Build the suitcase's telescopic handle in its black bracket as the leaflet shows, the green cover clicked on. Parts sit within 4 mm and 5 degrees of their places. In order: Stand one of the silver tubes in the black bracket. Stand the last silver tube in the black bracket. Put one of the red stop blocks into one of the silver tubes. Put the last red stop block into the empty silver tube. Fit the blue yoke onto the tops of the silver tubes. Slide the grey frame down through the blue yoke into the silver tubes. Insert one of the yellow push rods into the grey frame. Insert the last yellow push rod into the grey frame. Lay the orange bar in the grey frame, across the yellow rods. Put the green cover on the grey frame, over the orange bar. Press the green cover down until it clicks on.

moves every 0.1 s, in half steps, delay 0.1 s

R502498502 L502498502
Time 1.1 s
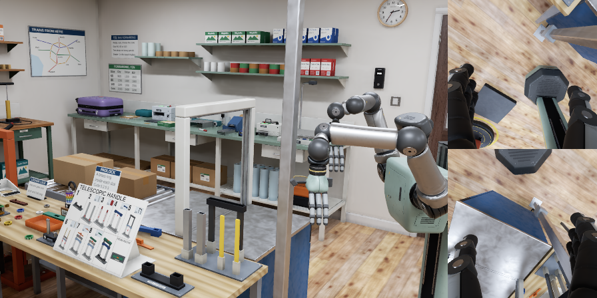C512 R621609713499600499498499400126t500425645i523574647m500574647r477574647e676546768 L584634618501600499502501600126t500576645i523426647m500426647r477426647e658564607

R502496502 L502496502
R504490502e496492500 L504488502e496492502
R504480502e496482502 L504478502e498482502
R504472502e496472500 L502470502e496472502
R502464502e496464500 L502464502e496466502
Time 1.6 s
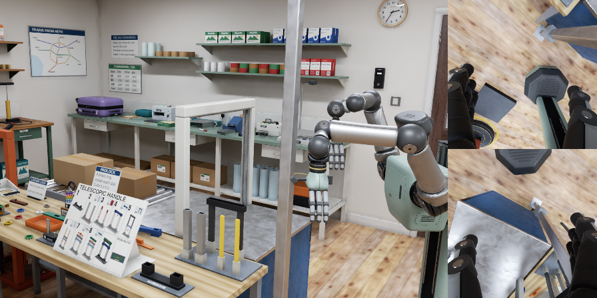C512 R621606713500600499498499400126t500425645i523574647m500574647r477574647e677544767 L584631618501600500502500600126t500576645i523426647m500426647r477426647e658562607

R502456502e498458498 L502456502e496458504
R502448502e503456492 L504448502e497456508
R504446502e505456490 L504446502e497456510
R504450502e503458492 L502448500e495458508
R502456502e498460496 L502454502e496460506
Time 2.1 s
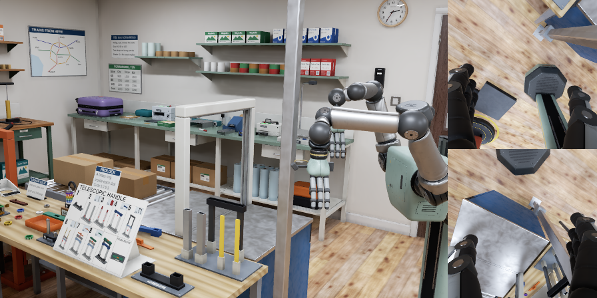C512 R621593713500600499498499400126t500425645i523574647m500574647r477574647e678533766 L584618618501600500502500600126t500576645i523426647m500426647r477426647e658550608

R502460502e496460498 L502458504e496460504
R502458502e496460498 L502456502e496460504
R502458502e496460500 L502458502e496460502
R504458502e496460500 L504458502e496460502
R504460502e496460500 L504458502e496460502
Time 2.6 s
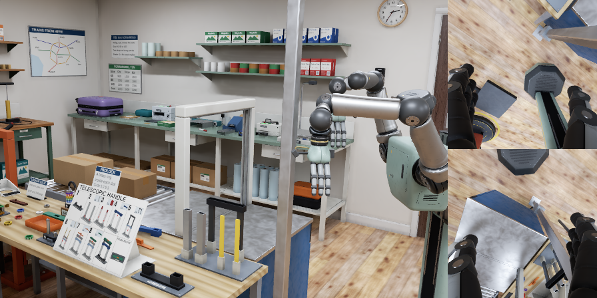C512 R621582713500600499498499400126t500425645i523574647m500574647r477574647e678521766 L583607618501600500502500600126t500576645i523426647m500426647r477426647e658539608

R502460502e498460498 L504456502e496462504
R502458502e498460498 L502456502e496460504
R504458502e498460498 L502458502e496460504
R504460504e496460500 L502458502e496460502
R502458504e496460500 L504456504e496460502
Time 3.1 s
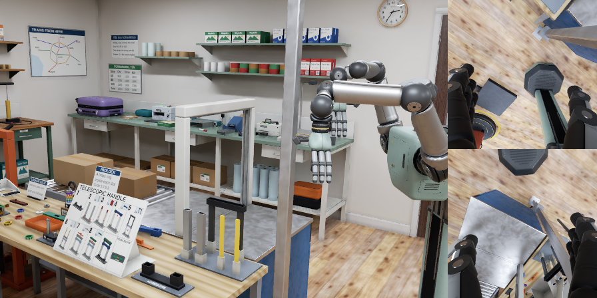C512 R621571713500600500498500400126t500425645i523574647m500574647r477574647e678510766 L583596618501600500502500600126t500576645i523426647m500426647r477426647e658527608

R502456502e496460498 L504456504e496460504
R502456502e496460498 L502456502e496460504
R504458502e496460500 L502458500e496460504
R504458502e498460498 L504458502e496460504
R504458502e498460498 L504456502e496460504
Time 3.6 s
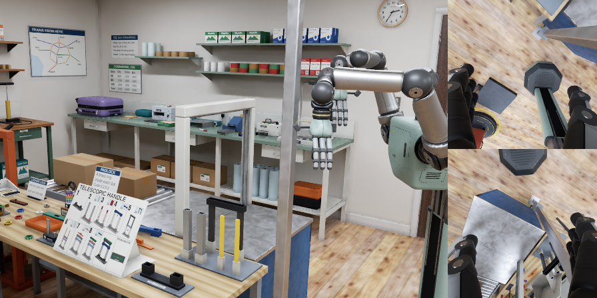C512 R621559713499600499498499400126t500425645i523574647m500574647r477574647e678498766 L583584618501600500502500600126t500576645i523426647m500426647r477426647e658516608

R502456502e498460498 L504454502e496460504
R502458502e496460498 L502456502e494460503
R504460502e496460498 L502458504e494462503
R504462504e494462501 L504462504e496462500
R504468504e489464507 L504468502e496464496
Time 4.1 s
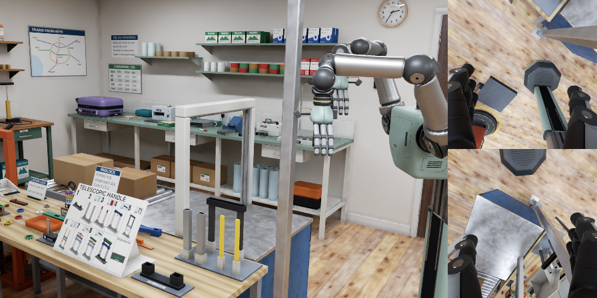C512 R621548713499600500498500400126t500425645i523574647m500574647r477574647e678487766 L583573618501600500502500600126t500576645i523426647m500426647r477426647e658504608

R502478502e489474507 L504478502e494474497
R502488502e494486501 L502488502e494488499
Re498498498
hold
hold
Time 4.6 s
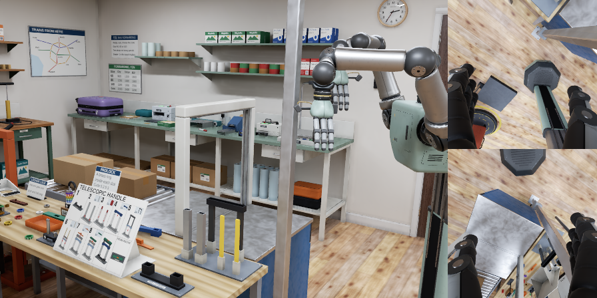C512 R621544713500600499498499400126t500425645i523574647m500574647r477574647e676481768 L583569618501600500502500600126t500576645i523426647m500426647r477426647e658498607

hold
L506496503
R504498502
B500503499
B501506497
L502498500 B501509495
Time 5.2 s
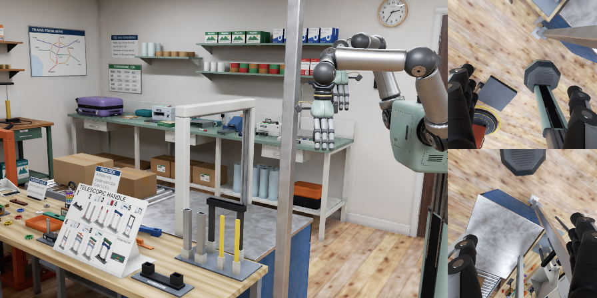C512 R621544713499600499498499400126t500425645i523574647m500574647r477574647e676481767 L584569618501600499502501600126t500576645i523426647m500426647r477426647e658498607

B502512494
B502516492
B503519491
B503521489
B503524488
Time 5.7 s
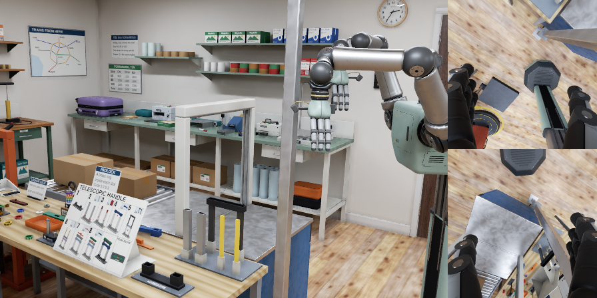C512 R620544708500600499495499400126t500425645i523574647m500574647r477574647e677481761 L580569615501600499505501600126t500576645i523426647m500426647r477426647e654498601

B503528486
B504530485
B505533483
B505535482
B505539480
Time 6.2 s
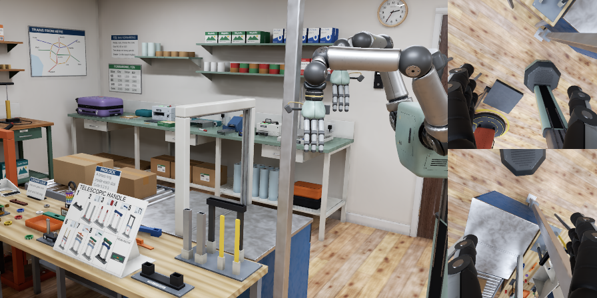C512 R618544698499600500490499401126t500425645i523574647m500574647r477574647e678481749 L573569607501600499510501600126t500576645i523426647m500426647r477426647e646498590

B506542479
B507545478
B507546477
B507548476
B507551474
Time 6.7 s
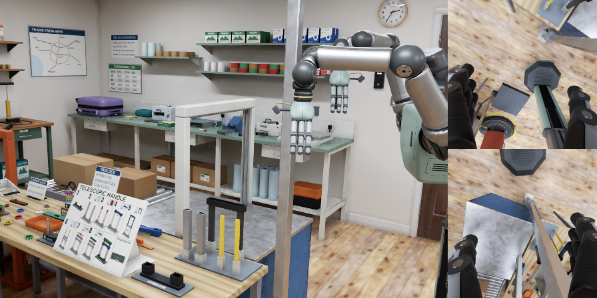C512 R614544684499600500482500402126t500425645i523574647m500574647r477574647e677481729 L562569597501600499518500598126t500576645i523426647m500426647r477426647e633498574

B508553472
B508555472
B508557471
B508558471
B509560470
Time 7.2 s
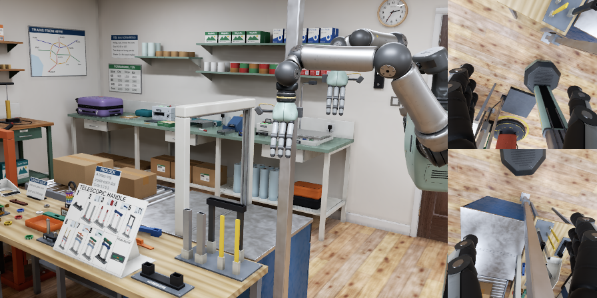C512 R607544666499600500471499404126t500425645i523574647m500574647r477574647e675481704 L546569585501600499528501596126t500576645i523426647m500426647r477426647e615498554

B510561469
B510563468
B510564467
B510565467
B510566467
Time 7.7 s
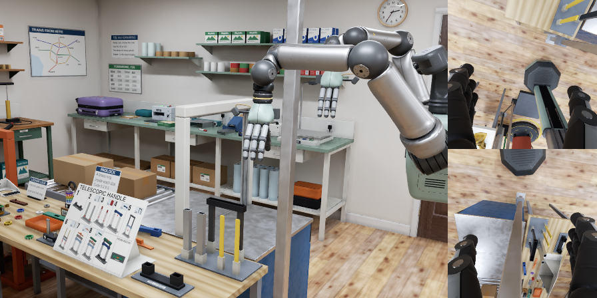C512 R596544647499600500460499408126t500425645i523574647m500574647r477574647e669481676 L526569574500600499540501592126t500576645i523426647m500426647r477426647e591499535

B510568466
B511569465
B511568466
B510568466
B510569465
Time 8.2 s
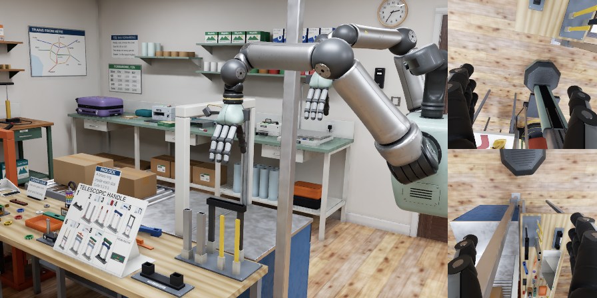C512 R583544627499600500449500414126t500425645i523574647m500574647r477574647e658481647 L503569563500600499551500586126t500576645i523426647m500426647r477426647e562498517

B511569464
B511569464
B511568465
B511570465
B511569465
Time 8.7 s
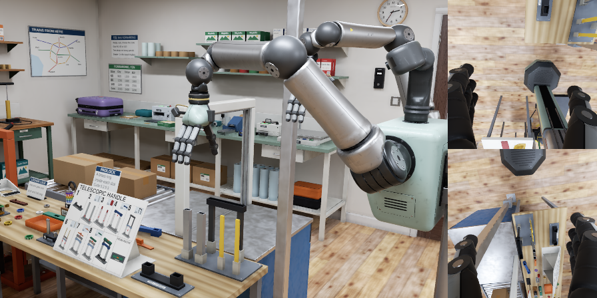C512 R566544609499600500437499422126t500425645i523574647m500574647r477574647e644481619 L479569557500600499562500578126t500576645i523426647m500426647r477426647e531498503

B510567466
B510568466
B510567466
B510565467
B510564468
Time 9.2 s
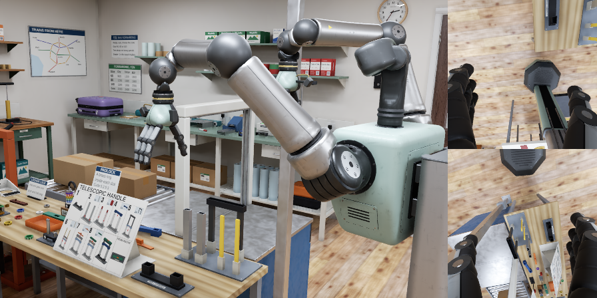C512 R547544593499600500428499431126t500425645i523574647m500574647r477574647e626481593 L454569553500600499572500569126t500576645i523426647m500426647r477426647e499498493

B510563468
B509562468
B509560469
B509559471
B509557472
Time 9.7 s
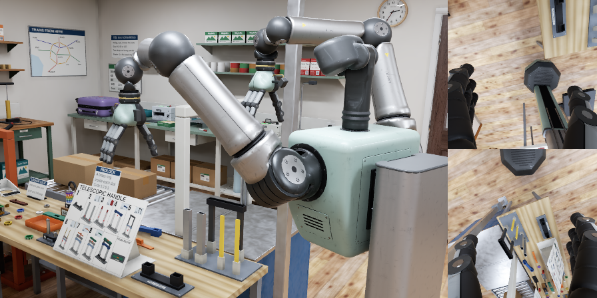C512 R529544582499600500420500440126t500425645i523574647m500574647r477574647e606481572 L431569553500600499580500560126t500576645i523426647m500426647r477426647e468498488

B508555472
B507552473
B507552474
B507549475
B507545477
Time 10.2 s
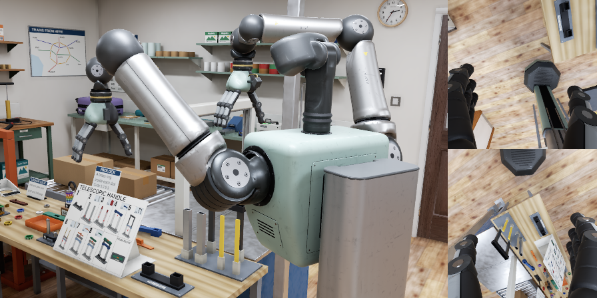C512 R511544573499600500414499449126t500425645i523574647m500574647r477574647e588481555 L412569555500600499586500551126t500576645i523426647m500426647r477426647e441498486

B507544478
B506541479
B505539480
B505535482
B505533484
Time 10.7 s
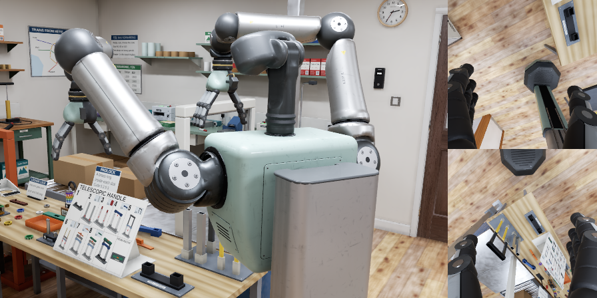C512 R497544568499600500410500456126t500425645i523574647m500574647r477574647e572481544 L396569558500600499590500544126t500576645i523426647m500426647r477426647e420498487

B504531485
B503527486
B503524487
B503521489
B503519491
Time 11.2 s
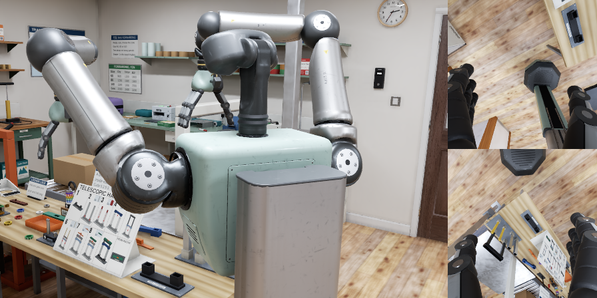C512 R487544565499600500408500461126t500425645i523574647m500574647r477574647e560481537 L386569561500600499592500539126t500576645i523426647m500426647r477426647e406498488

B502516492
B501512494
B501509495
B501505497
hold
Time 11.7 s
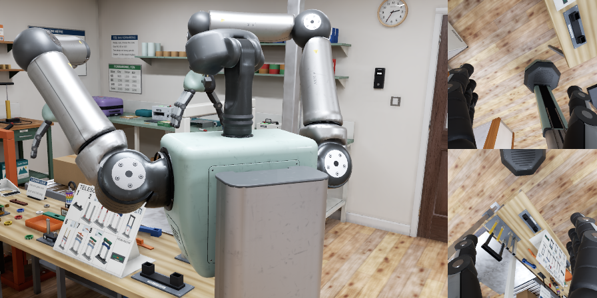C512 R482544564500600500407500464126t500425645i523574647m500574647r477574647e555481533 L381569562500600499593500536126t500576645i523426647m500426647r477426647e399498489

B501503498
B504508493
B507514486
B511520480
B514526475
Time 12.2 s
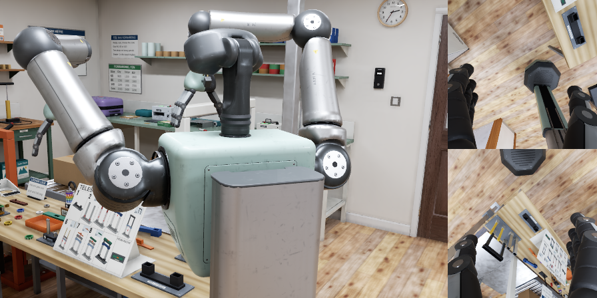C512 R482544565499600500406499466126t500425645i523574647m500574647r477574647e552481533 L381568566499600499594501534126t500576645i523426647m500426647r477426647e396498492

B518532469
B520537464
B523541459
B526546454
B529549450
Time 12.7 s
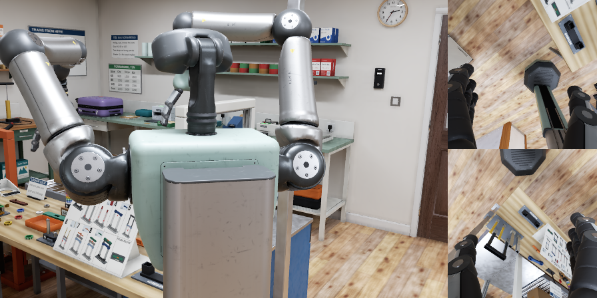C512 R473544571499600500402499478126t500425645i523574647m500574647r477574647e540481530 L373569584500600499597501522126t500576645i523426647m500426647r477426647e380499510

B530552447
B532555444
B534558441
B536560439
B536561439
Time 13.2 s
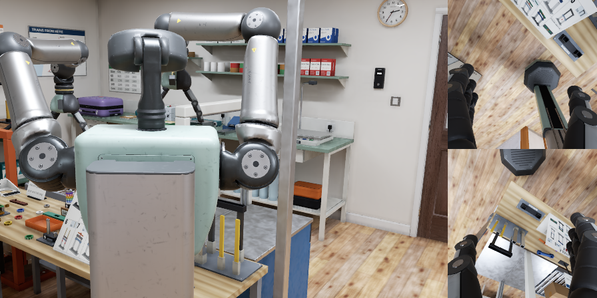C512 R463544584499600501400499499126t500425645i523574647m500574647r477574647e519481530 L367569617500600499600500502126t500576645i523426647m500426647r477426647e359499543

B537563437
B536561438
B536561438
B536561437
B535559439
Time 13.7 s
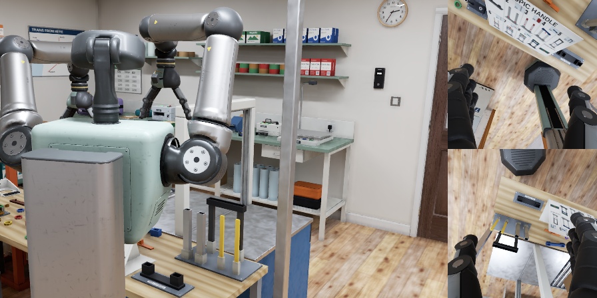C512 R454544601500600501402500522126t500425645i523574647m500574647r477574647e497481535 L369569656500600499598500478126t500576645i523426647m500426647r477426647e343498585

B534556443
B532554446
B529551448
B527547452
B524542457
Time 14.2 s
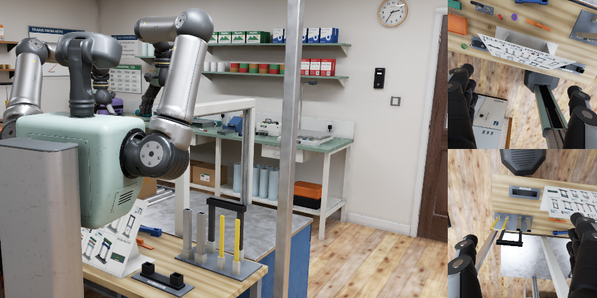C512 R450544617500600501410500543126t500425645i523574647m500574647r477574647e478481544 L379569690499600499591500457126t500576645i523426647m500426647r477426647e339498626

B521538462
B518533467
B515527473
B512522479
B509517484
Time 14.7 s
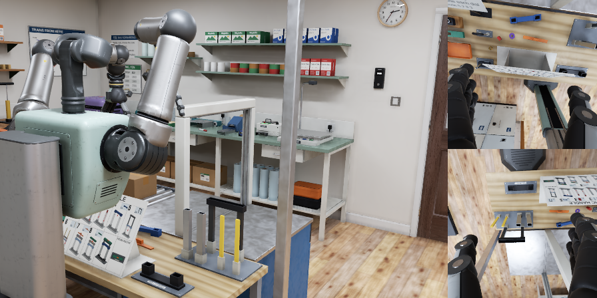C512 R449544628500600501416500555126t500425645i523574647m500574647r477574647e467481551 L389569710499600499584500445126t500576645i523426647m500426647r477426647e340498652

B505510490
hold
hold
hold
hold
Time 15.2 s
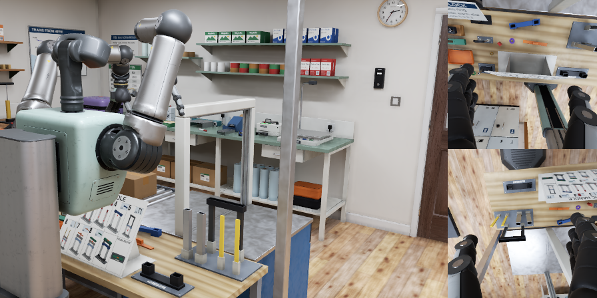C512 R449544631500600501418500557126t500425645i523574647m500574647r477574647e464481553 L392569714499600500582500443126t500576645i523426647m500426647r477426647e341498658

hold
hold
Li500498499r500498499
R501498494 Li500491496r500491496
Li500483491r500483491
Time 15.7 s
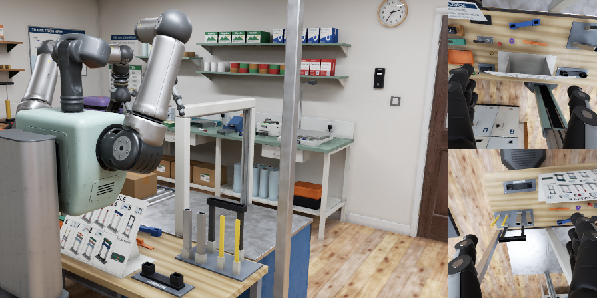C512 R449544631500600500418500557126t500425645i523574647m500574647r477574647e464481554 L392569714499600500582500443126t500576645i523426646m500426647r477426646e341499659

Li500481489r500481489
Li500480487r500480487
Li500486490r500486490
hold
L500498496
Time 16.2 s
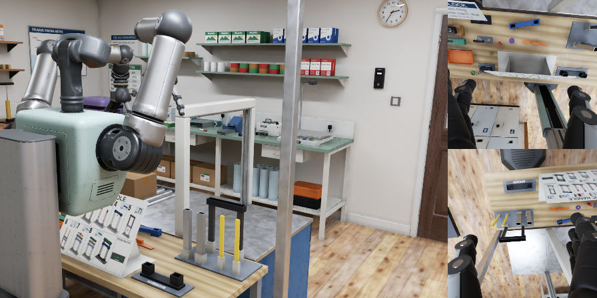C512 R449544630500600501418499557126t500425645i523574647m500574647r477574647e464481554 L392569714499600500582500443126t500576645i523400632m500426647r477400632e341498659

Li500498498r500498498
R500490496 L509504489500496500500t500496500m500504500
R500476496e465490491 L522518480500490500500t500493500m500507500e506502503
R500462496e445484487 L535536471500482500500t500490500m500510500e505506506
R500452496 L548550460500474500500t500490500m500510500
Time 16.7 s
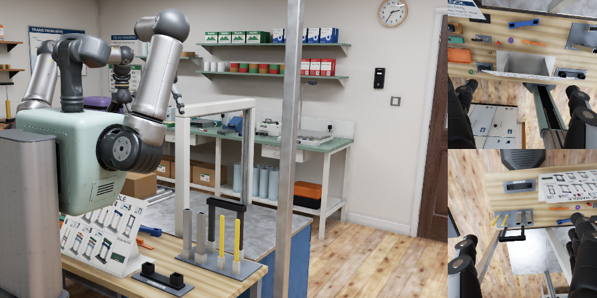C512 R450542631500600501418499557126t500425645i523574647m500574647r477574647e461480553 L394571713499600500584500446125t500572645i523400631m500430647r477400631e341499659

R500456496 L554556456500468500500t500491500m500510500
R502466498e450500520 L558558459500466500500t500492500m500511500
R502476498e464504525 L558558459500464500500t500494500m500511500
L556556459500462500500t500494500m500511500
L552552460500462500500t500494499m500511500
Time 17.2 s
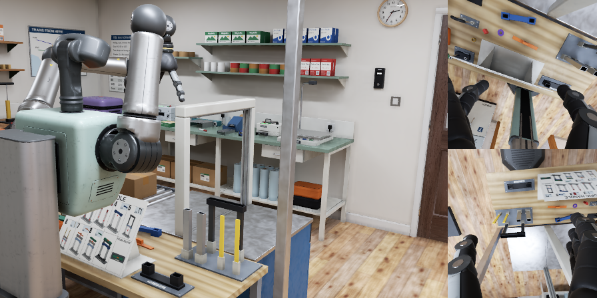C512 R449532631500600501418499557126t500425645i523574647m500574647r477574647e447478553 L408586702499600499596501472096t500560646i523400631m500446647r477400631e344505665

L550548460500464500500t500493499m500511500
L548546460500464500500t500492499m500511500
L547548462500464500500t500491500m500512500
L549550466500464500500t500491500m500510500
L549548466500464500500t500491500m500505500
